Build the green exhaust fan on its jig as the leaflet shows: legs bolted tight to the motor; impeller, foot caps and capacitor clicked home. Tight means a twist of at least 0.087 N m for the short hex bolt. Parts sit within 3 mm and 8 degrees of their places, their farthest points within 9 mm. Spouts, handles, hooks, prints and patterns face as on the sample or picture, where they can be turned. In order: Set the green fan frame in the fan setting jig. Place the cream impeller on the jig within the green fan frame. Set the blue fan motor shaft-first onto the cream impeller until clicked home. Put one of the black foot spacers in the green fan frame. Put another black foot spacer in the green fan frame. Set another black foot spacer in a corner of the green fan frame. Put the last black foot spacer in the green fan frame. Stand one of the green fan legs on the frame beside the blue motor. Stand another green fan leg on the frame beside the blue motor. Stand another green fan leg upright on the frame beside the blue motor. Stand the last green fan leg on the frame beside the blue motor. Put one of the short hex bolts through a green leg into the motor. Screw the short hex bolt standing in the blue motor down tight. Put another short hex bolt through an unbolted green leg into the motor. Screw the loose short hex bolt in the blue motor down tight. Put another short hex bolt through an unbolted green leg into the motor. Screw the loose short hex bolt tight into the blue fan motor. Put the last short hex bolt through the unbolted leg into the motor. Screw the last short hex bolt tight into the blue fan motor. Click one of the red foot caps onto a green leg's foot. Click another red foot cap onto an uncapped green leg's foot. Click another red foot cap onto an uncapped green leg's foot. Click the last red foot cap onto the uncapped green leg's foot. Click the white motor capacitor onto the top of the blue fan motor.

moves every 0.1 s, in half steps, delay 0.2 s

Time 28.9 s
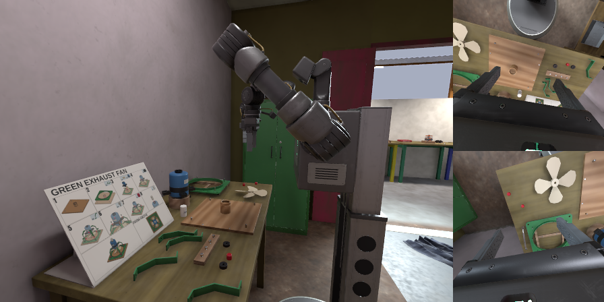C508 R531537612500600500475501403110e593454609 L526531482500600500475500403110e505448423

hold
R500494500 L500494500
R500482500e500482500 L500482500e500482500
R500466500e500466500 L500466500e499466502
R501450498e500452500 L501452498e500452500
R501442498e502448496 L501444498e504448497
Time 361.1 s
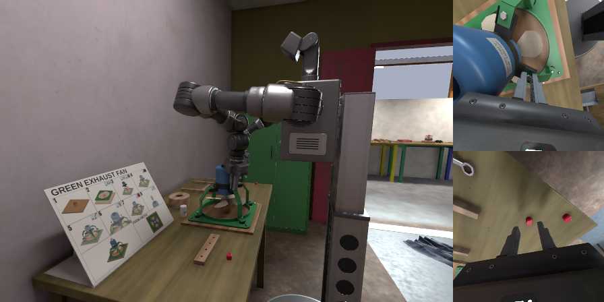C508 R528603625511598482587500550036e569498629 L507578489493599513555515418009e466483451

L500500500491620518500
L500502500491620518500e501500503
L500500500493606514507
L500500500498528504500
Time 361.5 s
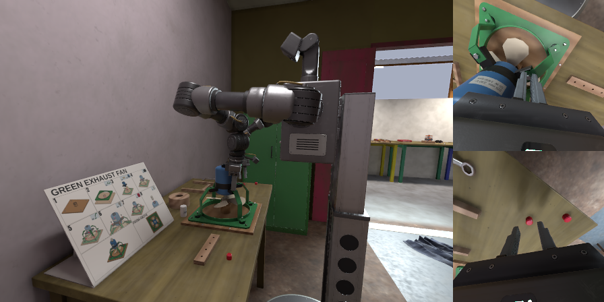C508 R528603625511598482587500550036e569498629 L507578489492599514475512404009e466483451

L500500500504444493500
L500498500507396486500
L500498500508386484500e500494500
L501498498509384482500
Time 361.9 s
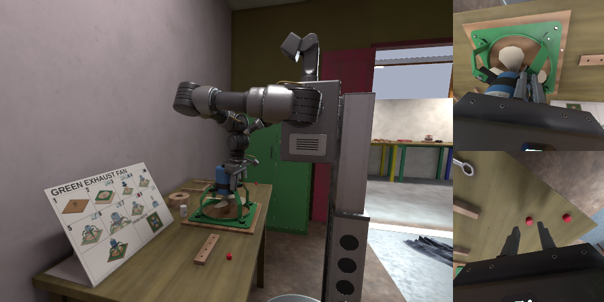C508 R528603625511598482587500550036e569498629 L507578489492599514444507417009e466483451

L501498498510382485500
L501498498510382485500
L500496500508384484500e500492500
L500498500509384482500
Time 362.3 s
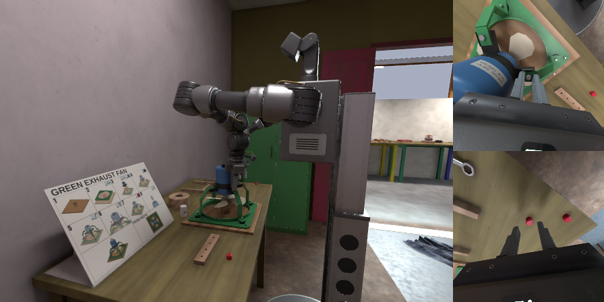C508 R528603625511598481587500550036e569498629 L507578489492599514530515406016e466482451

L500498500508382484500
L501500498508382484500e501494503
L500500500508384484500
L500500500510384485500
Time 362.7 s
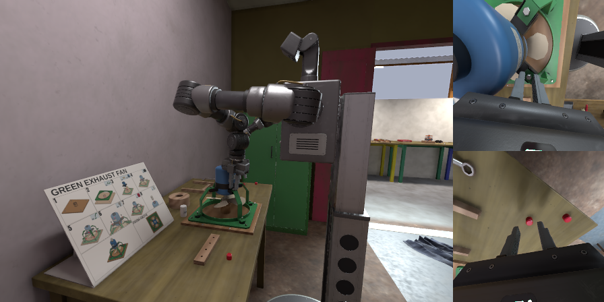C508 R528603625511598481587500550036e569498629 L507577489492599514590513458016e466482451

L500500500510384485500
L500500500508384484500
L501500498509384482500e502496501
L501500498508384484500
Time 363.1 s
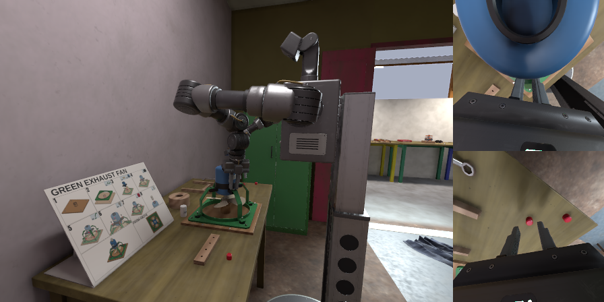C508 R528603625511598481587500550036e569498629 L507577489492599514593502536016e467481451

L500498500508384484500
L500500500508384484500
L500500500508382484500e500498500
L500500500508384484500
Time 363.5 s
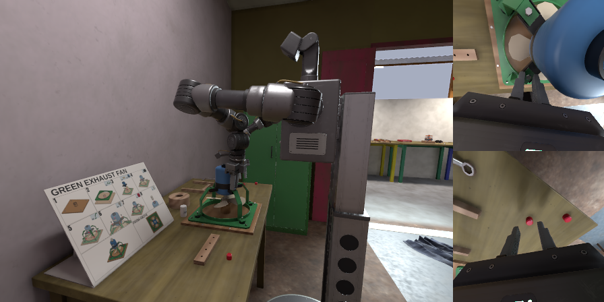C508 R528603625511598482587500550036e569497629 L508577489492599514539490592016e467481452

L500500500508382484500
L501500498510384485500e498494499
L501502498510384485500
L500502500508382484500
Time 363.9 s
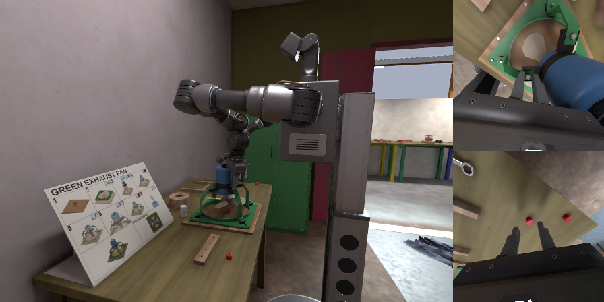C508 R528603625511598482587500550036e569498629 L507577489492599514460485590016e467481452

L500504500508390484500
L500504500506428489500
L500504500503468495500
L500504500
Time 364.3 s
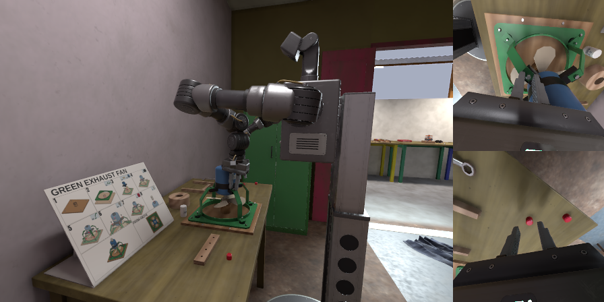C508 R528603625511598482587500550036e569498629 L507578489492599514410487541016e467481452

L500502500500500500492
L500502500500504500500
hold
L500502500500504500500
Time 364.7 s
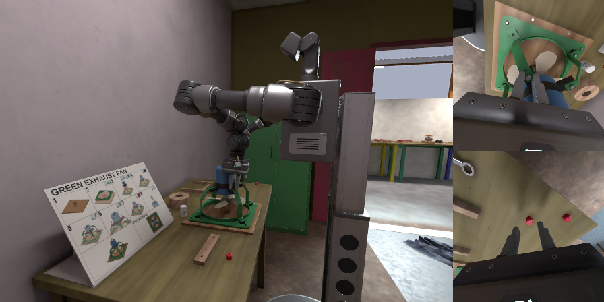C508 R528603625511598482587500550036e569497629 L507578489492599514402490519016e467482452

hold
hold
hold
hold
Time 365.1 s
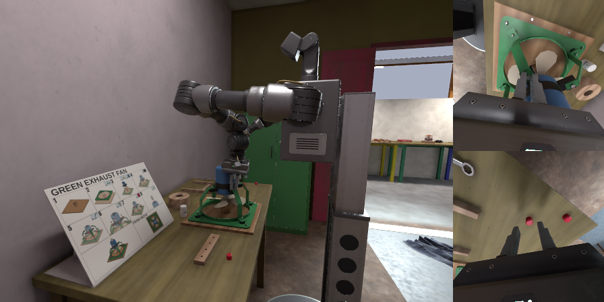C508 R528603625511598482587500550036e569498629 L508578489493599514403490521010e467482451

L500502500496546507500
L500502500493590514500e502496505
L500502500492614516500
L497502501493618517500
L497502501493620517500e502500501
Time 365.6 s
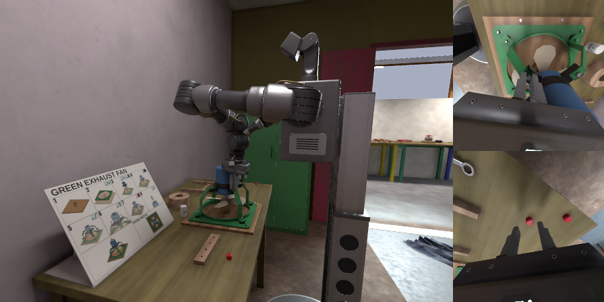C508 R528603625511598482587500550036e569498629 L508578489493599513418486555010e467482452

L497502501493620519500
L499502502491618518500
L499502502492616516500
L499502502492618516500
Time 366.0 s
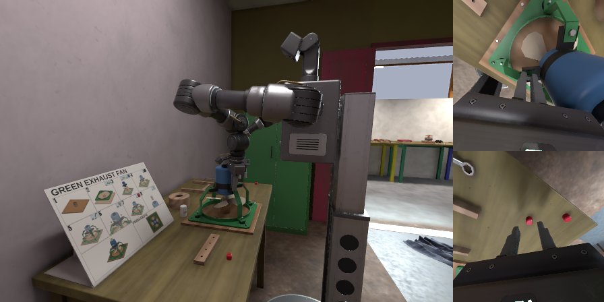C508 R528603625511598482587500550036e569498629 L508578489492599514485485598009e467481452

L499502502493616517500
L499502502493618517500e500500500
L499502502492616516500
L499502502491618518500
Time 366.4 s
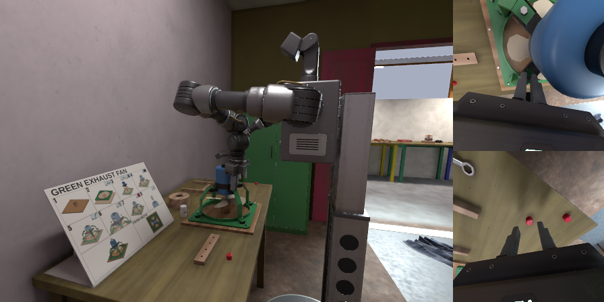C508 R528603625511598482587500550036e569498629 L508578489493599514554492584009e467482452

L499502502492616516500
L499502502492616516500
L499502502492616516500e500500500
L500502500493616517500
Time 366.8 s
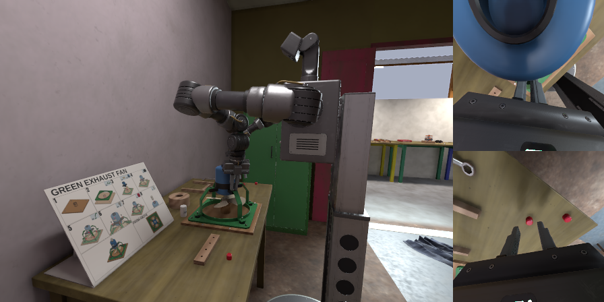C508 R528603625511598482587500550036e569498629 L508578489493599513599506510009e467482452

L500500500503464495500
hold
hold
hold
